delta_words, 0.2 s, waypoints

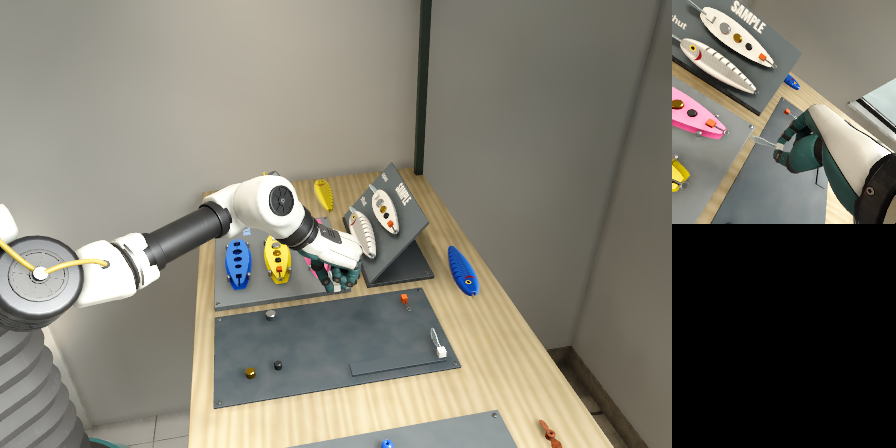R -21 583 736, -2 100 8, 98 1 21, 1, tips 15 35 124, 17 57 126, 7 44 68, -10 40 61, -21 39 55. Base. Camera 646, -2 53 85, 100 4 0

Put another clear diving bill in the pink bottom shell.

R left 14 down 1 away 59 tipnear 1 cw 1 close 1t501508498i501491497m500500498r500500498l500500499
